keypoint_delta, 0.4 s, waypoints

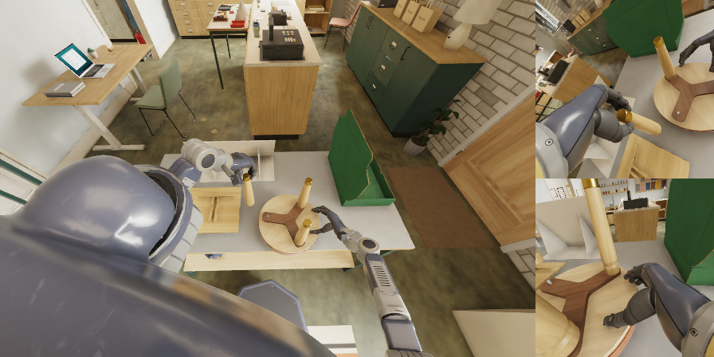R 200 756 303, -68 70 21, 16 -14 98, 86, tips 25 -3 125, 21 98 126, 4 98 125, -13 100 122, -28 99 105. L -85 538 382, 0 100 0, -69 1 -73, 19, tips 15 -30 124, 24 -64 125, 7 -64 125, -10 -43 56, -22 -42 51. Base. Head 32 54. Camera 829, -1 82 58, 100 1 0

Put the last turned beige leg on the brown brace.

R496505497501502497501498506t490499500i500499500m500500500r501499500l500500500 L558500457510500509489501489t502476491i498514495m499513495r500500500l500500500 B500500500 E500500
